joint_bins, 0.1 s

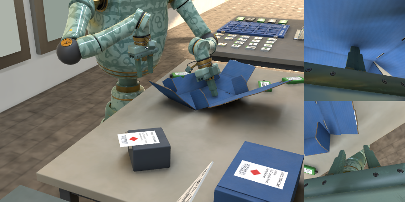R joints 55 44 -60 137 116 -131 131, 323 -152 135, 1 10 -100, -3 -99 -10, 45. L joints 38 23 -57 107 52 -114 -81, 475 110 18, 43 7 -90, -7 100 4, 0. Torso joints 329. Base. Camera 1364 -1011 589, -70 60 -40, 65 76 0

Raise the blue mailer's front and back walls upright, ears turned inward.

140 113 116 121 133 124 143 111 128 128 128 129 128 127 128 10 128 128 128 128
